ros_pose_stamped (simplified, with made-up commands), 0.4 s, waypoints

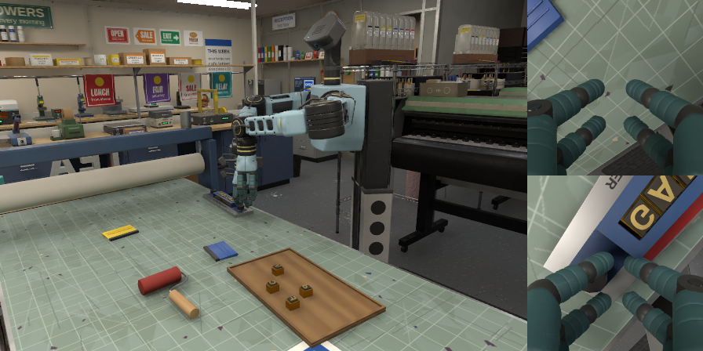R 396 73 37, 0 0 -100, -34 -94 0, 8, tips 22 -9 129, 19 15 131, -19 14 130, -19 -11 129. L 369 277 139, 0 0 -100, -11 -99 0, 17, tips 18 16 131, 19 -17 131, -19 -16 131, -19 16 131. Base. Camera 316 1441 514, 0 -97 -26, -100 0 -3
right_pose: {position: {x: 0.3964, y: 0.0727, z: 0.0374}, orientation: {x: 0.985, y: -0.172, z: 0.003, w: 0.001}}
right_gripper: {position: 0.0076}
right_thumb: {thumb_x: 0.0219, thumb_y: -0.0086, thumb_z: 0.1288}
right_index: {index_x: 0.0186, index_y: 0.0152, index_z: 0.1307}
right_middle: {middle_x: -0.0186, middle_y: 0.0143, middle_z: 0.1304}
right_ring: {ring_x: -0.0186, ring_y: -0.0112, ring_z: 0.1289}
left_pose: {position: {x: 0.3694, y: 0.2765, z: 0.1385}, orientation: {x: -0.999, y: 0.053, z: 0.001, w: 0.001}}
left_gripper: {position: 0.0167}
left_thumb: {thumb_x: 0.0184, thumb_y: 0.0164, thumb_z: 0.1312}
left_index: {index_x: 0.0186, index_y: -0.0165, index_z: 0.1311}
left_middle: {middle_x: -0.0186, middle_y: -0.0162, middle_z: 0.1311}
left_ring: {ring_x: -0.0186, ring_y: 0.0161, ring_z: 0.1309}
base: {forward: 0.0000, left: 0.0000, turn_left: 0.000}

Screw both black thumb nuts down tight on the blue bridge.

right_pose: {position: {x: 0.3906, y: 0.0782, z: 0.0399}, orientation: {x: 0.990, y: -0.140, z: 0.003, w: 0.000}}
right_gripper: {position: 0.0240}
right_thumb: {thumb_x: 0.0168, thumb_y: -0.0250, thumb_z: 0.1326}
right_index: {index_x: 0.0186, index_y: 0.0162, index_z: 0.1317}
right_middle: {middle_x: -0.0186, middle_y: 0.0164, middle_z: 0.1314}
right_ring: {ring_x: -0.0186, ring_y: -0.0157, ring_z: 0.1308}
left_pose: {position: {x: 0.3679, y: 0.2781, z: 0.1385}, orientation: {x: -0.999, y: 0.053, z: 0.000, w: 0.000}}
left_gripper: {position: 0.0169}
left_thumb: {thumb_x: 0.0185, thumb_y: 0.0167, thumb_z: 0.1309}
left_index: {index_x: 0.0186, index_y: -0.0167, index_z: 0.1316}
left_middle: {middle_x: -0.0186, middle_y: -0.0169, middle_z: 0.1306}
left_ring: {ring_x: -0.0186, ring_y: 0.0156, ring_z: 0.1305}
base: {forward: -0.0001, left: 0.0003, turn_left: 0.000}
